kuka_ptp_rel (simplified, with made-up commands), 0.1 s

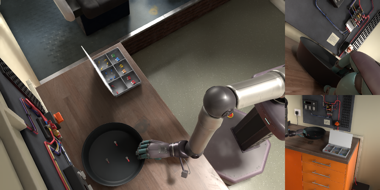R joints -3 74 9 97 27 -75 -12, 663 17 25, 63 -22 -74, 70 -24 67, 12, tips 15 29 124, 21 56 126, 4 58 125, -13 54 122, -28 61 109. Torso joints 835. Camera 729 259 1247, -13 -39 -91, -94 33 -1

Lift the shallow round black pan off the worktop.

PTP_REL {A1 -0.03, A2 0.21, A3 -0.01, A4 -0.18, A5 -0.01, A6 -0.01, A7 0.01}
GRIP(9.8)
SET_middle({middle_x 0.0, middle_y -1.4, middle_z 0.0})
